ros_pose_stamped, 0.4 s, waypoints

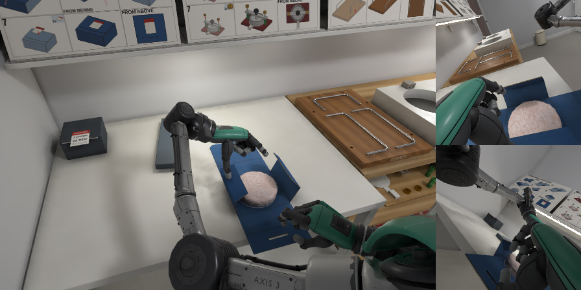R 317 261 871, 44 56 -70, 42 56 71, 18, tips 17 24 106, 17 70 108, 6 43 74, -10 40 66, -21 39 60. L 505 310 906, -24 -35 -91, -33 91 -26, 72, tips 15 12 123, 15 -106 123, 6 -44 75, -10 -41 66, -22 -39 60. Base. Camera -9 464 1406, 76 -11 -63, -14 -99 0
right_pose: {position: {x: 0.3174, y: 0.2605, z: 0.8705}, orientation: {x: 0.297, y: 0.874, z: 0.364, w: 0.128}}
right_gripper: {position: 0.0181}
right_thumb: {thumb_x: 0.0168, thumb_y: 0.0236, thumb_z: 0.1061}
right_index: {index_x: 0.0169, index_y: 0.0702, index_z: 0.1081}
right_middle: {middle_x: 0.0058, middle_y: 0.0432, middle_z: 0.0742}
right_ring: {ring_x: -0.0097, ring_y: 0.0400, ring_z: 0.0661}
right_little: {little_x: -0.0213, little_y: 0.0394, little_z: 0.0599}
left_pose: {position: {x: 0.5051, y: 0.3100, z: 0.9060}, orientation: {x: 0.148, y: -0.965, z: 0.157, w: 0.148}}
left_gripper: {position: 0.0718}
left_thumb: {thumb_x: 0.0153, thumb_y: 0.0120, thumb_z: 0.1226}
left_index: {index_x: 0.0153, index_y: -0.1059, index_z: 0.1235}
left_middle: {middle_x: 0.0059, middle_y: -0.0437, middle_z: 0.0746}
left_ring: {ring_x: -0.0095, ring_y: -0.0405, ring_z: 0.0665}
left_little: {little_x: -0.0216, little_y: -0.0394, little_z: 0.0595}
base: {forward: 0.0000, left: 0.0000, turn_left: 0.000}

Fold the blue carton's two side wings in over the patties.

right_pose: {position: {x: 0.3015, y: 0.2728, z: 0.8237}, orientation: {x: 0.285, y: 0.850, z: 0.419, w: 0.144}}
right_gripper: {position: 0.0179}
right_thumb: {thumb_x: 0.0167, thumb_y: 0.0235, thumb_z: 0.1062}
right_index: {index_x: 0.0168, index_y: 0.0697, index_z: 0.1085}
right_middle: {middle_x: 0.0060, middle_y: 0.0435, middle_z: 0.0746}
right_little: {little_x: -0.0211, little_y: 0.0394, little_z: 0.0600}
left_pose: {position: {x: 0.5115, y: 0.2635, z: 0.8963}, orientation: {x: 0.143, y: -0.963, z: 0.178, w: 0.142}}
left_gripper: {position: 0.0714}
left_thumb: {thumb_x: 0.0154, thumb_y: 0.0112, thumb_z: 0.1231}
left_index: {index_x: 0.0154, index_y: -0.1052, index_z: 0.1234}
left_middle: {middle_x: 0.0062, middle_y: -0.0440, middle_z: 0.0745}
left_ring: {ring_x: -0.0095, ring_y: -0.0406, ring_z: 0.0665}
left_little: {little_x: -0.0213, little_y: -0.0396, little_z: 0.0597}
base: {forward: -0.0001, left: -0.0002, turn_left: 0.000}
